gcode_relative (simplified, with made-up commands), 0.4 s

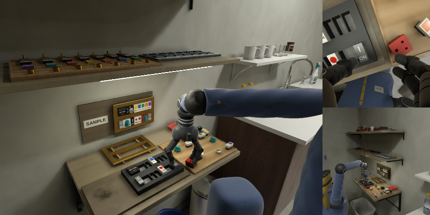R 462 6 75, 0 0 -100, 6 -100 0, 75, tips 0 -50 176, 15 47 178, -15 47 178. Base. Camera -209 233 602, 91 -17 -38, -17 -98 2

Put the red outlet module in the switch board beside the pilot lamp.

G91 G1 X22.8 Y-36.4 Z-0.5 A-0.2 B0.2 C28.1 S74.8
